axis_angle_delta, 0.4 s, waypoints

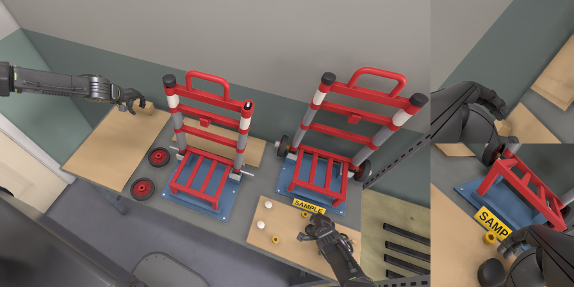R 514 -430 39, 0 0 -100, 100 8 0, 50, tips 13 8 105, 20 71 106, 6 70 106, -8 34 56, -18 32 50. L 562 332 229, 2 4 -100, -100 6 -2, 29, tips 12 -18 105, 20 -60 105, 6 -61 106, -8 -34 55, -18 -33 50. Base. Camera 162 -223 890, 50 27 -83, 47 -88 0

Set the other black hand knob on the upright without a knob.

right position: 0.0 0.0 -1.2; rotation: -0.55 -0.83 0.01 0.6; gripper: 5.0; thumb: 0.0 0.0 0.0; index: 0.0 0.0 0.0; middle: 0.0 0.1 0.0; ring: 0.0 0.0 0.0; little: 0.0 0.0 0.0
left position: 0.0 0.0 0.0; rotation: -1.00 0.05 0.03 0.1; gripper: 2.9; thumb: 0.0 0.0 0.0; index: -0.1 0.1 0.0; middle: 0.0 0.0 0.0; ring: 0.0 0.0 0.0; little: 0.0 0.0 0.0
base: 0.0 0.0 0.0
